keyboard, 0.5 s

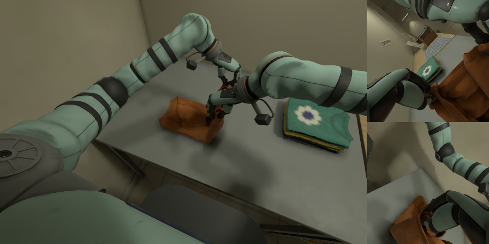R 86 406 272, 0 100 0, -92 0 38, 0, tips 13 36 103, 18 47 105, 5 45 104. L 137 406 399, 14 99 -4, -96 15 24, 0, tips 15 -37 103, 19 -50 106, 5 -42 103. Base. Head 22 53. Camera 588, -3 85 53, 100 4 0

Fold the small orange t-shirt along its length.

R> d7 f6 s4 L> d7 f7 s3 j1
